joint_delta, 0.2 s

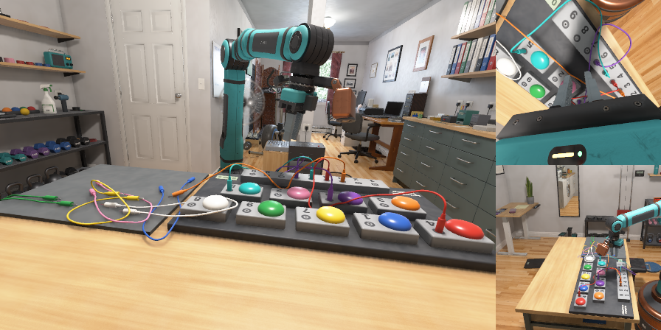R joints -44 -1 100 -4 88 -29, 471 377 180, -4 -14 -99, -96 29 0, 25. Base. Camera 1115 511 289, -89 -35 -29, -38 92 3

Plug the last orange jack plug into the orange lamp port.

R573449549547391663500 B500500500
